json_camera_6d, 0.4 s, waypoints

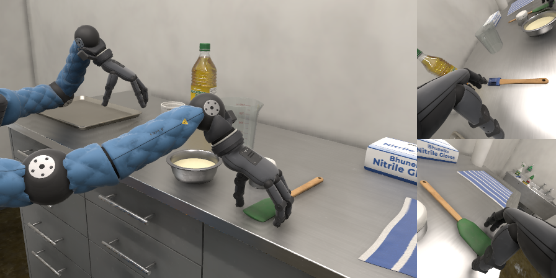R 106 135 784, 6 91 41, 87 16 -47, 75, tips 17 1 123, 28 92 125, 6 93 125, -17 93 121. L -262 -113 1218, -3 94 33, -100 -1 -8, 96, tips 17 13 122, 29 -106 123, 6 -107 125, -18 -107 121. Camera 400, 3 -95 -32
{"right": {"position": [0.106, 0.135, 0.784], "rotation": [0.493, -0.385, 0.781, 0.868, 0.160, -0.469], "gripper": 0.075, "thumb": [0.017, 0.001, 0.123], "index": [0.028, 0.092, 0.125], "middle": [0.006, 0.093, 0.125], "ring": [-0.017, 0.093, 0.121]}, "left": {"position": [-0.262, -0.113, 1.218], "rotation": [0.069, 0.328, -0.942, -0.997, -0.008, -0.076], "gripper": 0.096, "thumb": [0.017, 0.013, 0.122], "index": [0.029, -0.106, 0.123], "middle": [0.006, -0.107, 0.125], "ring": [-0.018, -0.107, 0.121]}}

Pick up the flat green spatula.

{"right": {"position": [0.111, 0.142, 0.794], "rotation": [0.449, -0.413, 0.792, 0.891, 0.137, -0.434], "gripper": 0.075, "thumb": [0.017, 0.001, 0.123], "index": [0.028, 0.092, 0.125], "middle": [0.006, 0.093, 0.125], "ring": [-0.017, 0.092, 0.121]}, "left": {"position": [-0.263, -0.113, 1.218], "rotation": [0.069, 0.328, -0.942, -0.997, -0.008, -0.076], "gripper": 0.096, "thumb": [0.017, 0.013, 0.122], "index": [0.029, -0.106, 0.123], "middle": [0.006, -0.107, 0.125], "ring": [-0.018, -0.107, 0.121]}}
